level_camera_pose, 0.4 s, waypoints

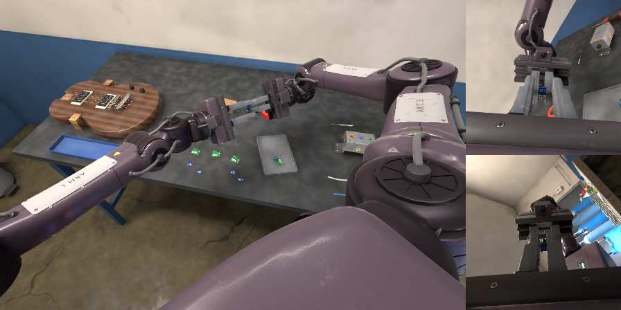R 47 408 479, -83 -11 -54, 27 77 -58, 9. L 42 392 454, 83 11 54, 28 77 -58, 23. Camera 1492, 0 79 61, 100 0 0
R512602370417489446527577442009 L510598364583511554528577442023

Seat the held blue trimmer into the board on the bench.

R512602370417489446527577442023 L510598364583511554528577443000
